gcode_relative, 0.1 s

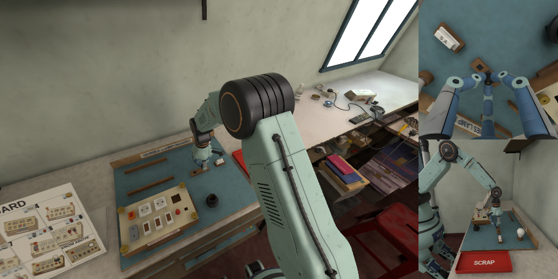R 513 32 83, 1 0 -100, -38 92 0, 11, tips 0 -13 146, 11 7 146, -12 7 146. Base. Camera 50 180 732, 67 -26 -70, -36 -93 0

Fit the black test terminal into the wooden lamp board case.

G91 G1 X-18.4 Y14.4 Z6.7 A0.0 B-0.2 C-0.5 S0.0
